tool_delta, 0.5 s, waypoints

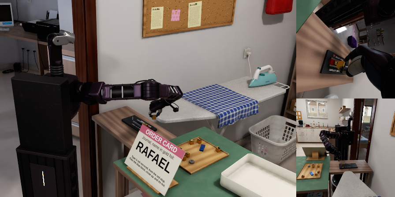R 61 842 1681, -8 89 46, -98 1 -19, 8, tips 13 26 104, 14 54 105, 5 38 53, -9 36 47, -18 35 42. Base. Camera 1805, 1 40 92, 100 -3 0

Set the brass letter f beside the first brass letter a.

R463544546479499460492t501512496i501488496m500500501r500500500l500500500 B500500500
